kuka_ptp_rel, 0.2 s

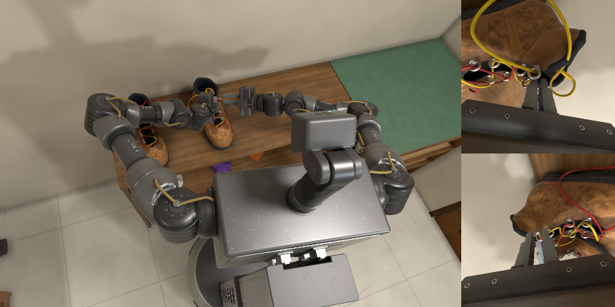R joints 60 25 -86 93 -12 -20 9, 610 38 171, 51 74 -44, -63 -3 -77, 14. L joints 80 33 -115 109 -5 -46 30, 607 91 169, 71 -41 -57, 63 2 78, 4. Torso joints 841. Base. Camera -100 242 1196, 41 -16 -90, -16 -98 10

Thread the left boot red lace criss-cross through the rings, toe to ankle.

R: PTP_REL {A1 -0.07, A2 -1.09, A3 -0.02, A4 -1.76, A5 0.06, A6 0.59, A7 -0.29}
L: PTP_REL {A1 -0.85, A2 0.27, A3 -0.52, A4 -0.67, A5 3.78, A6 1.29, A7 -3.61}
L: GRIP(0.0)
